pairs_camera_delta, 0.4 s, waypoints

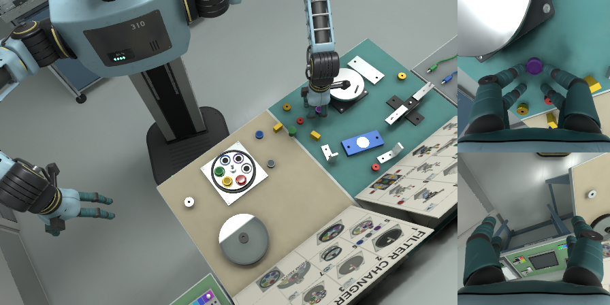R -345 150 807, 10 40 91, 96 -29 3, 112, tips 19 -66 131, 19 66 131, -19 66 131, -19 -66 131. L 272 -139 1105, 10 40 91, 10 91 -41, 24, tips 19 21 131, 19 -20 131, -19 -20 131, -19 20 131. Base. Camera 995, -10 -40 -91

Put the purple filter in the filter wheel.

R: position x=+0 y=+0 z=+0 rotation rx=+0.0 ry=+0.1 rz=+0.0 | L: position x=+0 y=+1 z=+1 rotation rx=-0.1 ry=+0.0 rz=+0.0 grip=-18 thumb thumb_x=+0 thumb_y=-8 thumb_z=-2 index index_x=+0 index_y=+13 index_z=-4 middle middle_x=+0 middle_y=+13 middle_z=-4 ring ring_x=+0 ring_y=-13 ring_z=-4 | base forward=+0 left=+0 turn_left=+0.0
